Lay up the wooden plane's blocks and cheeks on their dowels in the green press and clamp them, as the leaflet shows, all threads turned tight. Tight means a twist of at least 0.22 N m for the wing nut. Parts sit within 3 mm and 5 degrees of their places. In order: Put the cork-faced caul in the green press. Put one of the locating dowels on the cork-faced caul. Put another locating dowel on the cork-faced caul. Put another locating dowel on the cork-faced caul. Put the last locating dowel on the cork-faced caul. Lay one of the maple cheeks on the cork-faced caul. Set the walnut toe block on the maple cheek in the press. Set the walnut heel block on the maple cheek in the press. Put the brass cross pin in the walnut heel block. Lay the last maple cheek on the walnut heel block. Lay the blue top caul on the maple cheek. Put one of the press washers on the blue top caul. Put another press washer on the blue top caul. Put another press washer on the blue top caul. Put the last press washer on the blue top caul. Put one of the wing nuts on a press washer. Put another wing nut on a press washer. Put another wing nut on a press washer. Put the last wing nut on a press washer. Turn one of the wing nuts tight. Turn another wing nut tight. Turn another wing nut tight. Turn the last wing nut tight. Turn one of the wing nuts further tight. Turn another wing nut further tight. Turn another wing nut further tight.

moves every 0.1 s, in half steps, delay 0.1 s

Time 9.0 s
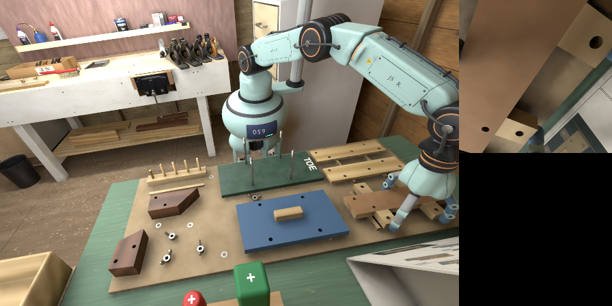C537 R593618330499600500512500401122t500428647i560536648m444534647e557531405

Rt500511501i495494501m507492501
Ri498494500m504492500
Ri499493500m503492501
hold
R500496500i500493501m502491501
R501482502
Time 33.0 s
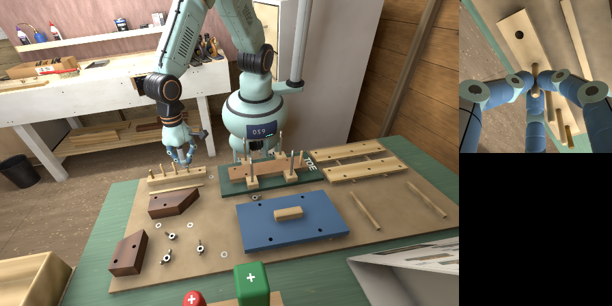C537 R448607384500600500426500432005t500490647i508505647m490506648e490487434

Rt500503497i495497496m506497496
Rt500507496i491494494m510494493
Rt500506497i493496496m508496495
hold
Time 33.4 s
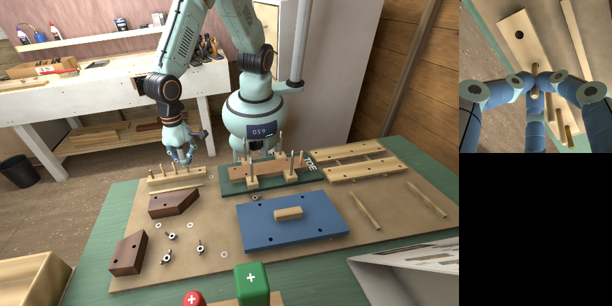C537 R448607384500600500426500432003t500490646i508504646m491505646e490487434

hold
R500482500
R500462500i493496496
R501450502
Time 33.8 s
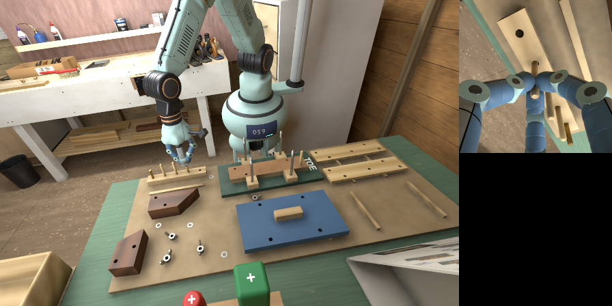C537 R448603384500600500426500432003t500490646i507504646m490505646e491485436

R503442500
R513426500
R530420499
R566442500t500506497m508495495
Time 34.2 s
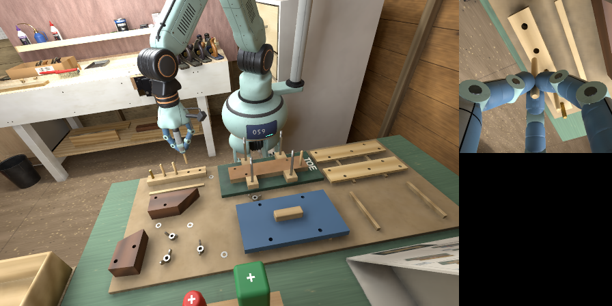C537 R451588384500600499426499432003t500490646i507504646m490505646e497480443

R596474499i492495495m509494495
R608496499t500507496i491494494m510494494
R611500500
R611500500
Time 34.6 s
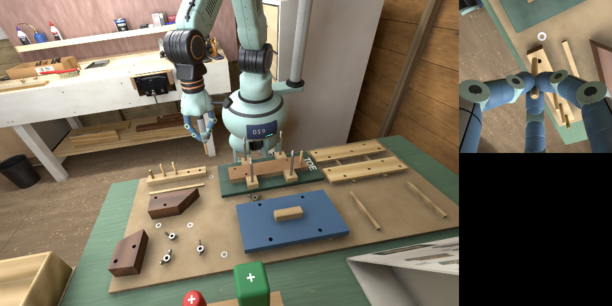C537 R473585384499600500426499432003t500490646i507504646m491505646e508474449

R611500500i491495495
R611502500
R611502500
R611500500
